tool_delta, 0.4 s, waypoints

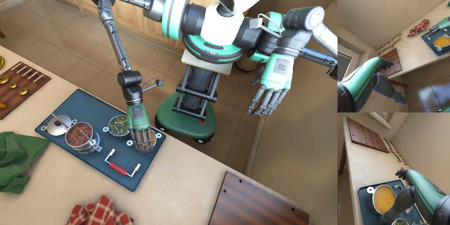R -45 612 242, 6 98 -20, 27 -21 -94, 96, tips 16 -21 118, 21 116 118, 4 116 120, -13 116 116, -28 110 98. L 298 412 302, 0 100 0, 30 0 95, 96, tips 15 12 123, 21 -106 124, 4 -106 125, -13 -107 122, -28 -104 102. Base. Camera 710, 7 87 49, 100 -7 0

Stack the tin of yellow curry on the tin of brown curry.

R500492553500501500499t500500500i500501500r500500500l500502498 L500500500 B500500500
